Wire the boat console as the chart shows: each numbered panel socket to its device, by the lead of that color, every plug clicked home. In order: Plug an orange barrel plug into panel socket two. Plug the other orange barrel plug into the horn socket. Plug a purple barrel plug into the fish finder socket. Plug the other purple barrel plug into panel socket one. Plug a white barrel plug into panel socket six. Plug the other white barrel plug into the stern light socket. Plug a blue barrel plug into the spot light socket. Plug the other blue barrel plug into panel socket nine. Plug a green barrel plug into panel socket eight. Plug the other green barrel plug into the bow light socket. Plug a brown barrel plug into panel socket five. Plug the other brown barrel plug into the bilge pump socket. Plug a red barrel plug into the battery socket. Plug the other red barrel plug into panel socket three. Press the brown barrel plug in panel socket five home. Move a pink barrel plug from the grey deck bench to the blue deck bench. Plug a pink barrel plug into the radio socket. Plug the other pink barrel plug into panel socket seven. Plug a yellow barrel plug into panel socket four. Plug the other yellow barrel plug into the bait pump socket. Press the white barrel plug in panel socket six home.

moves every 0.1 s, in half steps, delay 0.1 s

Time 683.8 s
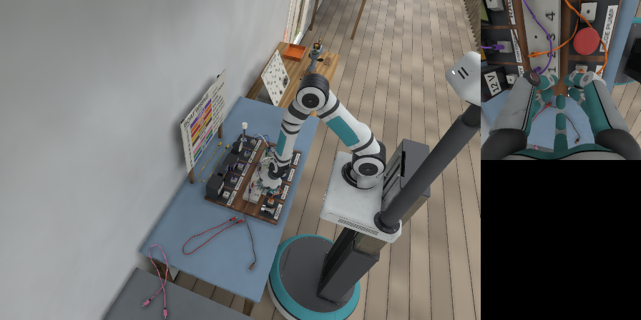C548 R548809473488597519524521405028t500478647i521493647m513517647r487518646l479493647e570647456

B475551500
B475551500
B476550500
B476549500
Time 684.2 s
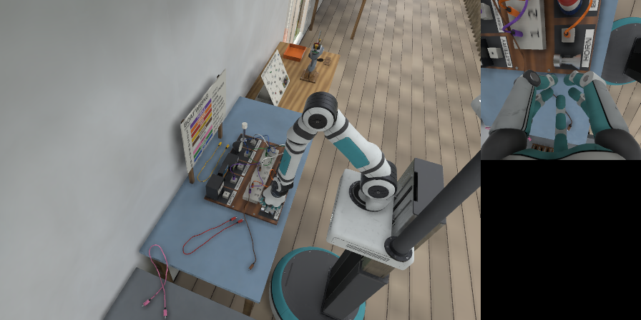C548 R550809448488597519524522405028t500478647i521493647m513517647r487518646l479493647e571647431

B476549500
B477548500
B478545500
B479543500
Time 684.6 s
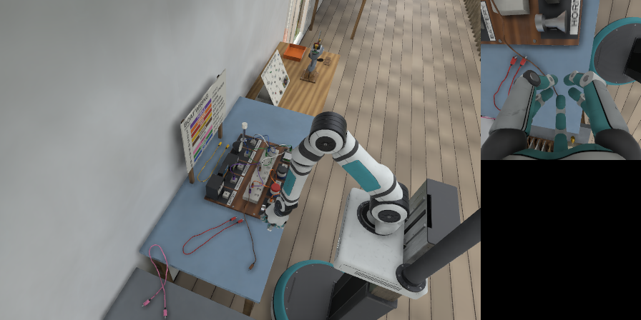C548 R551809427488597519524522405028t500478647i521493647m513517647r487518646l479493647e572647413

B480540500
B482537500
B484534500
B486531500
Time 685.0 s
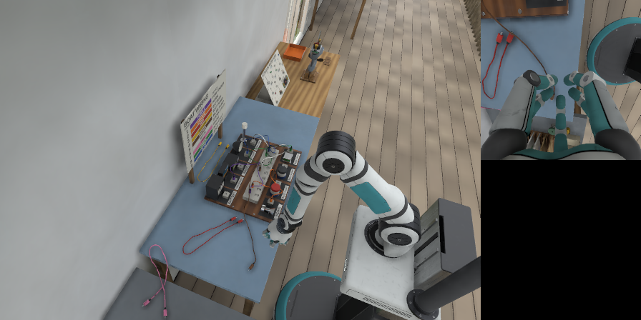C548 R552809406488597519524522405028t500478647i521493647m513517647r487518646l479493647e574647390

B487526500
B489522500
B491518500
B493513500
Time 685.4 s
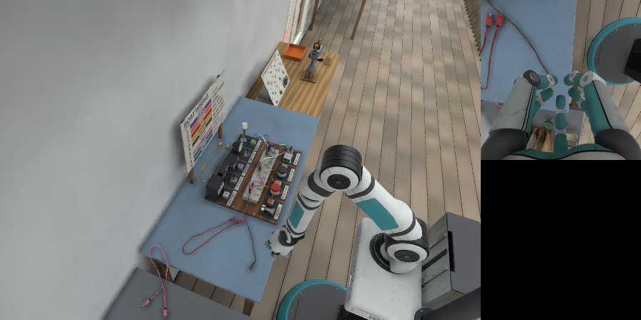C548 R553809395488597519524522405028t500478647i521493647m513517647r487518646l479493647e574647380

B496509500
hold
hold
hold
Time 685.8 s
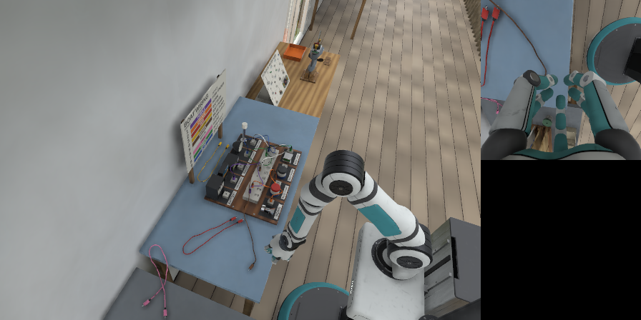C548 R553809392488597519524522405028t500478647i521493647m513517647r487518646l479493647e575647376

hold
R504498497
hold
hold
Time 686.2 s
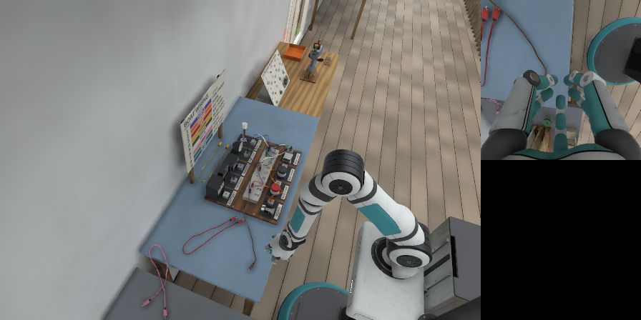C548 R553809392488597519524522405028t500478647i521493647m513517647r487518646l479493647e575647375

hold
R502484502503512504500
R502470500505524507500
R502472500505536507500
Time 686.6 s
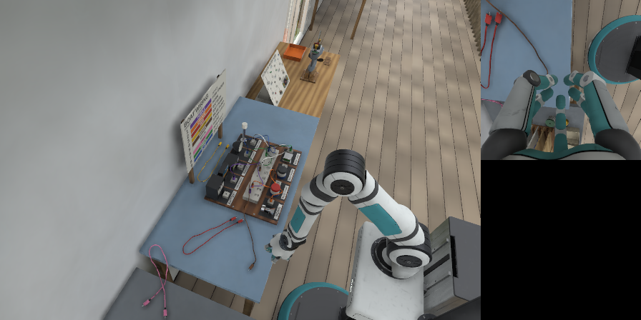C548 R553807392487597521517523404028t500478647i521493647m513517647r487518646l479493647e575646375

R500480500507544507500
R498486500508548509500
R498486502508550509500
R498486502507550507500
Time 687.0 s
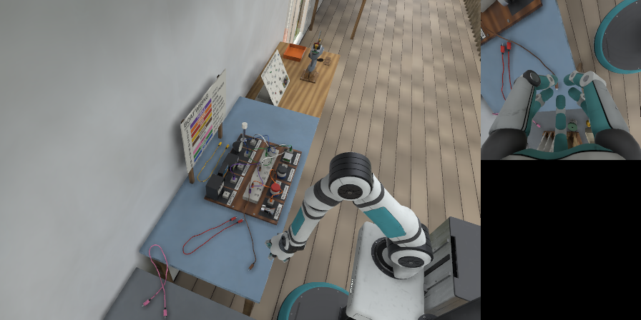C548 R552803392490595530483528406028t500478647i521493647m513517647r487518646l479493647e577643370

R498488500505550507500
R498490502505550507500
R499490504503550506500
R496490503503548506500
